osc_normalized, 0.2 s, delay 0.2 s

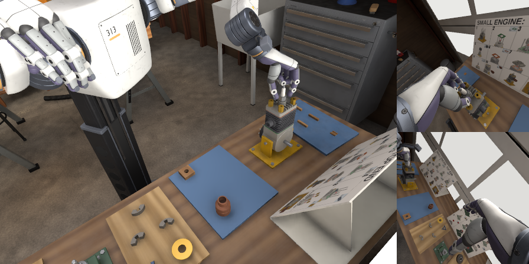R 292 -344 495, 0 0 -100, 100 0 0, 96, tips 15 -12 123, 21 106 124, 4 106 125, -13 107 122, -28 104 102. L 587 73 234, 12 -17 -98, -81 -58 1, 14, tips 15 -26 125, 15 -67 125, 6 -43 74, -10 -40 66, -21 -39 60. Base. Camera 659 -577 668, -37 65 -67, 91 41 -10

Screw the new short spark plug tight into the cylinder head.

[0.000, 0.000, 0.000, 0.000, 0.000, 0.000, -1.00, 0.000, 0.000, 0.000, 0.000, 0.000, 0.000, 0.000, 0.000, 0.000, 0.000, 0.000, 0.000, 0.000, 0.000, 0.000, 0.000, 0.000, 0.000, 0.001, -0.001, 0.013, 0.71, 0.000, 0.000, 0.000, 0.000, 0.000, 0.000, 0.000, 0.000, 0.000, 0.000, 0.000, 0.000, 0.000, 0.000, 0.000, 0.000, 0.000, 0.000]
